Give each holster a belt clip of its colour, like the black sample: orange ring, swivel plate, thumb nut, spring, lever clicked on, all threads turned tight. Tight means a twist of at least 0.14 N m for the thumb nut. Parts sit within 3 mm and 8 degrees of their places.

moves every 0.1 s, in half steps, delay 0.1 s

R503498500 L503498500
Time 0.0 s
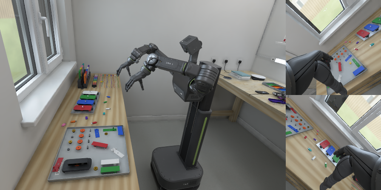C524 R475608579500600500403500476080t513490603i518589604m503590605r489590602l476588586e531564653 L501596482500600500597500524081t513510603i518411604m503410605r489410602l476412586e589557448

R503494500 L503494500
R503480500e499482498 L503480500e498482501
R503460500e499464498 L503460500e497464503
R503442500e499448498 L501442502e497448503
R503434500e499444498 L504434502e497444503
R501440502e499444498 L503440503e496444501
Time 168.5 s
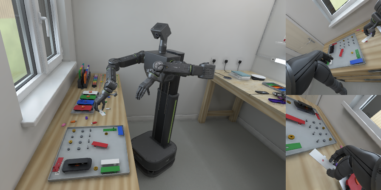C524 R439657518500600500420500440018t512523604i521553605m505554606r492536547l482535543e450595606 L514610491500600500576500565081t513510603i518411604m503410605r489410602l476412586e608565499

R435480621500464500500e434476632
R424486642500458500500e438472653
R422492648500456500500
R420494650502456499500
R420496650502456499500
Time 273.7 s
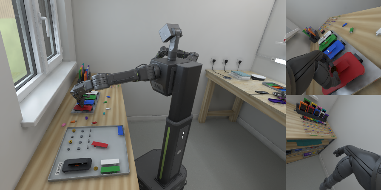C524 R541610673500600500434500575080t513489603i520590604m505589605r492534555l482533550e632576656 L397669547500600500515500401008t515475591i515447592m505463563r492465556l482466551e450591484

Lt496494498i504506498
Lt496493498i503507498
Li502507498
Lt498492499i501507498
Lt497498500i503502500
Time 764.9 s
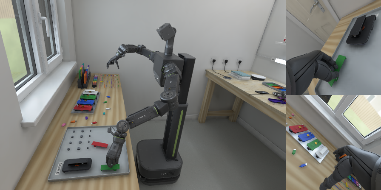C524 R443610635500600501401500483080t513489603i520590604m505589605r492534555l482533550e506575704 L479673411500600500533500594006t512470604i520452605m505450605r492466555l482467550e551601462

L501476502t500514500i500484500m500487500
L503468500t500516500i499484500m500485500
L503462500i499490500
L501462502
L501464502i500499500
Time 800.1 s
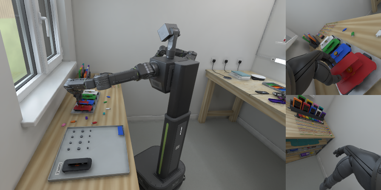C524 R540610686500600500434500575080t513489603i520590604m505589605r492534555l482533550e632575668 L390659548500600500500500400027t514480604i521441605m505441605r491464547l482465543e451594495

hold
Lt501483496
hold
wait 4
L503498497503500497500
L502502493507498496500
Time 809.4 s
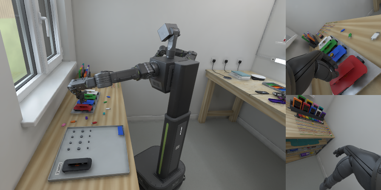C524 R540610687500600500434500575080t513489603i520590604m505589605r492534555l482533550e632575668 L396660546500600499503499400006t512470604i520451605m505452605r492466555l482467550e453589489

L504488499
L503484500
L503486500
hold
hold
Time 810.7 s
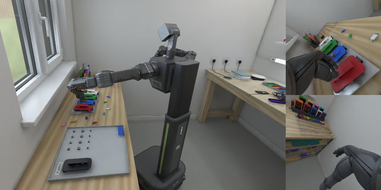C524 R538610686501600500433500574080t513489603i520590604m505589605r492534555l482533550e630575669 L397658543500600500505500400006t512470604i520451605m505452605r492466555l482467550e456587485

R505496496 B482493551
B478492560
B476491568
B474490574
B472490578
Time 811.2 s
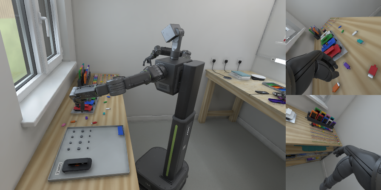C524 R523610673500600500420500560080t513489603i520590604m505589605r492534555l482533550e616575674 L411658505500600500524500403006t512470604i520451605m505452605r492466555l482467550e480587460

B471489580
B472489581
B472489580
B473490577
B475490572
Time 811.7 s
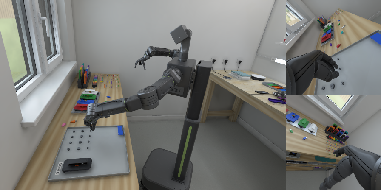C524 R505610648500600501406500535080t513489603i520590604m505589605r492534555l482533550e594575676 L446658456500600500551500414006t512470604i520451605m505452605r492466555l482467550e524587433

B477491565
B480493556
B483494546
B488496536
B492497525
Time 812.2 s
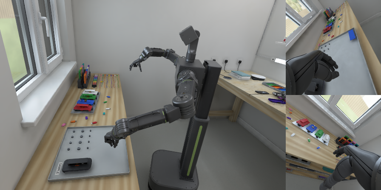C524 R496610626500600501401500513080t513489603i520590604m505589605r492534555l482533550e576575673 L481658426500600500568500427006t512470604i520451605m505452605r492466555l482467550e563587420

B496499512
hold
hold
hold
hold
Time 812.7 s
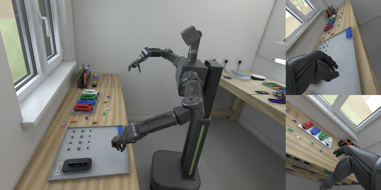C524 R495610622500600501400500509080t513489603i520590604m505589605r492534555l482533550e573575672 L489658421500600500572500430006t512470604i520451605m505452605r492466555l482467550e571587419

L499490527500490500500
L493486559500480500500
L485484602500466500500
L482486636500456500500
L479488660500448500500
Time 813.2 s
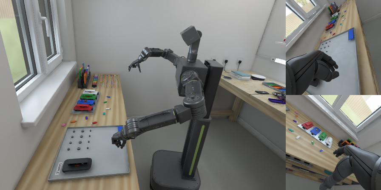C524 R495610622500600501400500509080t513489603i520590604m505589605r492534555l482533550e573575672 L488657428501600499578499437006t512470604i520451605m505452605r492466555l482467550e572585418

L477492670501446502500
L475496671503444503500
L474504667501444504500
L473514657501444504500
L475524640500448506500
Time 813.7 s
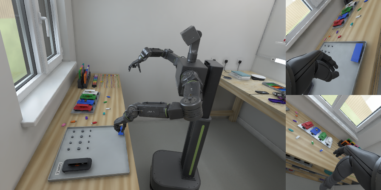C524 R495610622500600501400500509080t513489603i520590604m505589605r492534555l482533550e573575672 L484656461502600499595498469006t512470604i520451605m505452605r492466555l482467550e568590420

L480530606501460504500
L488530569501474504500
L496522535
hold
hold
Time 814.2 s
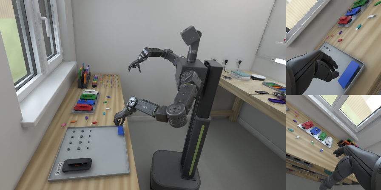C524 R495610622500600500400500509080t513489603i520590604m505589605r492534555l482533550e573575672 L480662482500600500600500494006t512470604i520451605m505452605r492466555l482467550e556605427

hold
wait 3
L503500497
hold
hold
L502498499
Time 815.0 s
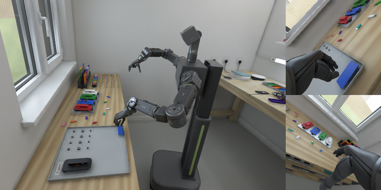C524 R495610622500600500400500509080t513489603i520590604m505589605r492534555l482533550e573575672 L480662483500600500600500495006t512470604i520451605m505452605r492466555l482467550e556605428

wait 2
L501508504500498500500
L501520507
L499534508
L500542506
L501542504e492514509
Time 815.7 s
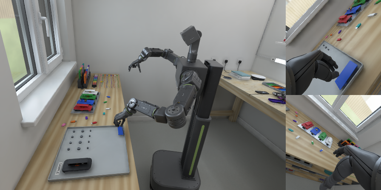C524 R495610622500600500400500509080t513489603i520590604m505589605r492534555l482533550e573575672 L480665483500600500600500496006t512470604i520451605m505452605r492466555l482467550e555607428

L501536502
L503524500
L502516499
L503510500
L503510500
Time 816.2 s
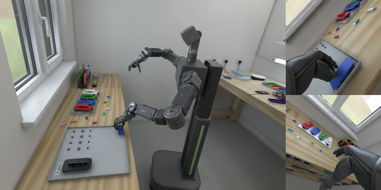C524 R495610622500600500400500509080t513489603i520590604m505589605r492534555l482533550e573575672 L479672484500600500600500496006t512470604i520451605m505452605r492466555l482467550e554609430

hold
L500504500
L496500498
L489500496
L485500495
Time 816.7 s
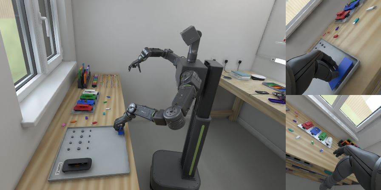C524 R495610622500600500400500509080t513489603i520590604m505589605r492534555l482533550e573575672 L479673484500600500600500496006t512470604i520451605m505452605r492466555l482467550e554610430

L482500494i501500500
L482500494
L482500494
L487498498
L494494500t500504501i500497500m500497500
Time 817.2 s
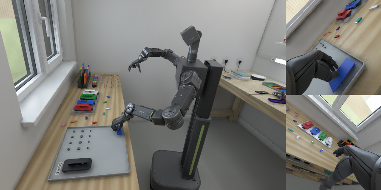C524 R495610622500600500400500509080t513489603i520590604m505589605r492534555l482533550e573575672 L476673483500600500600500496006t513470604i520451605m505452605r492466555l482467550e553610431

L500486500t500511500i499491500m500491500
L502478499t500516500i499486500m500486500
L503470497t500516500i500484500m500484500
L505468496t500510500
L506470492i500495500
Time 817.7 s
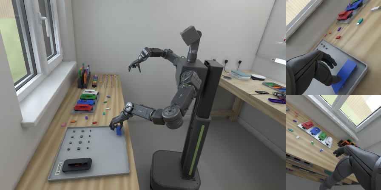C524 R495610622500600500400500509080t513489603i520590604m505589605r492534555l482533550e573575672 L475671482500600500600500496034t513484605i520438605m505438605r492466555l482467550e553609431

L510474487
L511480482
L511484482
L510488484
L510492487
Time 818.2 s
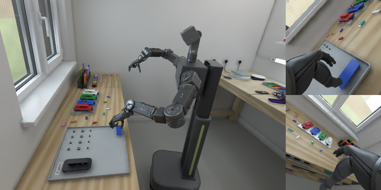C524 R495610622500600500400500509080t513489603i520590604m505589605r492534555l482533550e573575672 L476666480500600500600500496044t512489605i520432605m505432605r492466555l482467550e555606429

hold
hold
hold
hold
L506504500498486501500t500499500i500501500m500502500
L510508499498474501500
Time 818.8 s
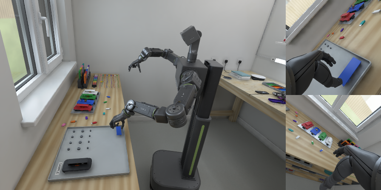C524 R495610622500600500400500509080t513489603i520590604m505589605r492534555l482533550e573575672 L477665478500600500600500496044t512489605i520432605m505432605r492466555l482467550e556605427

L513512500498464501500i500501500
L513516500500464500500t500499500
L510522499500470500500
L508528501500478500500
L506532500
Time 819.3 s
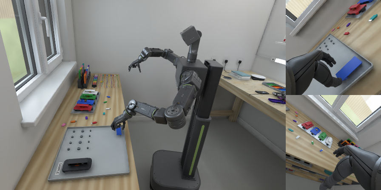C524 R495610622500600500400500509080t513489603i520590604m505589605r492534555l482533550e573575672 L479668478500600500599500516042t512488605i520433605m505434605r492466555l482467550e555608429

L503534500
L503530500
L502524499
L503518500
L503512500
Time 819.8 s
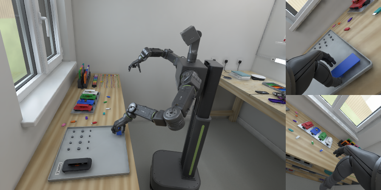C524 R495610622500600500400500509080t513489603i520590604m505589605r492534555l482533550e573575672 L479674478500600500598500522041t513488605i520433605m505434605r492466555l482467550e555612431

hold
hold
hold
Lt500495500i500505500m500505500
hold
Lt500495500i500505500m500505500
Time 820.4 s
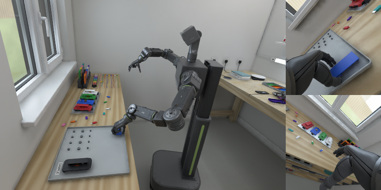C524 R495610622500600500400500509080t513489603i520590604m505589605r492534555l482533550e573575672 L479676478500600500598500522039t513486605i520435605m505435605r492466555l482467550e555612431

Lt500496500i500505500m500505500
Lt500496500i500505500m500505500
Lt500501500i500505500m501500500
Lt500493498i500502499m500502499
Lt501485497i499505499m500505498r500500497l500500498
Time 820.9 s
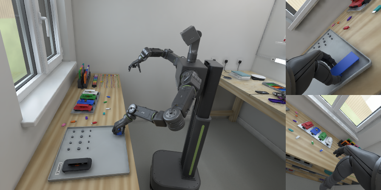C524 R495610622500600500400500509080t513489603i520590604m505589605r492534555l482533550e573575672 L479676478500600500598500522029t513483605i520441606m505441606r492466555l482467550e555612431

Lt502480495i499507498m499508497l501500498
Li499508498
L502496499t502482495i499510497m500510497r500500498l501500498
L502492499r500500498
L502482499i499510498r500500498l500500498
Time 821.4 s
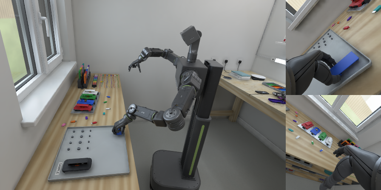C524 R495610622500600500400500509080t513489603i520590604m505589605r492534555l482533550e573575672 L479676478500600500598500522026t513480604i520441605m505441605r492466552l483467548e555612431

L500470500
L501452502r500500498l500500498
L503434500
L503424500e497466487
L502422499r500499498l500499499
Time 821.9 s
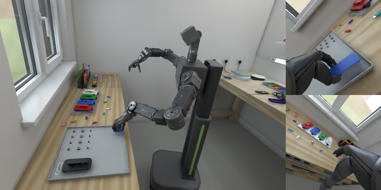C524 R495610622500600500400500509080t513489603i520590604m505589605r492534555l482533550e573575672 L479669478500600499598500522026t513480604i520441605m506442605r492466549l482467545e555610430

L502438499
L503460500
hold
hold
Lr499499499l500499499
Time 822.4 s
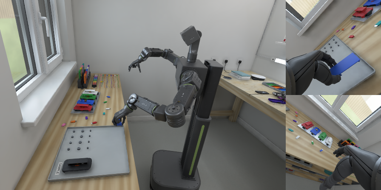C524 R495610622500600500400500509080t513489603i520590604m505589605r492534555l482533550e573575672 L479658478500600500598500522026t513480604i520441605m506442605r492465548l482466544e555605428

hold
hold
B502501494
B506502484
B510503471
B514504460
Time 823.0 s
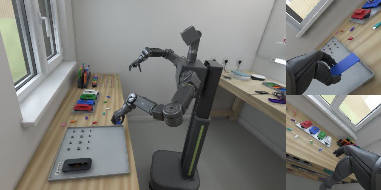C524 R496610625500600501401500512080t513489603i520590604m505589605r492534555l482533550e574575672 L476657481500600500598500519026t513480604i520441605m506442605r491465547l482465543e551605429

B518506449
B522507440
B524507432
B526507426
B528507421
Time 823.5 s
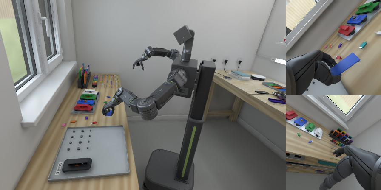C524 R504610645500600501405500532080t513489603i520590604m505589605r492534555l482533550e589575675 L455658508500600500600500498026t513480604i520441605m506442605r491465547l482465543e520605440

B529508419
B529508419
B528508420
B528507423
B526507428
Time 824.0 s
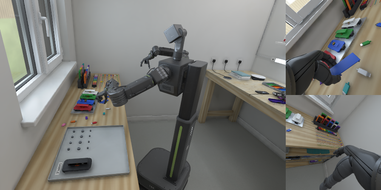C524 R522610669500600500418500558080t513489603i520590604m505589605r492534555l482533550e612575673 L436658553500600500595500469026t513480604i520441605m506442605r491465547l482465543e479605468

B523507435
B519506444
B516505453
B513504464
L502498499 B509503476
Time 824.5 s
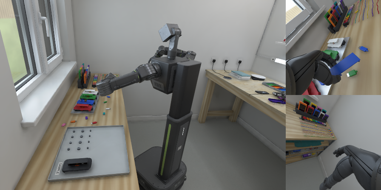C524 R539610683500600500432500574080t513489603i520590604m505589605r492534555l482533550e629575668 L430658587500600500587500450026t513480604i520441605m506442605r491465547l482465543e453605497

B504501488
hold
hold
hold
hold
